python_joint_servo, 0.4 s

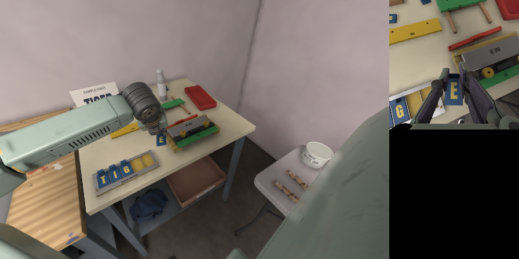R joints -39 102 76 126 99 75 -66, 664 -244 108, 44 -31 -84, -47 -88 8, 19. Torso joints 618. Camera 221 -54 516, 58 -48 -66, -64 -77 0
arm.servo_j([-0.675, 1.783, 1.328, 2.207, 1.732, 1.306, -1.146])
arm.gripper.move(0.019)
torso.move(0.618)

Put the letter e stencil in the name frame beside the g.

arm.servo_j([-0.883, 1.757, 1.364, 2.323, 1.802, 1.350, -1.340])
arm.gripper.move(0.001)
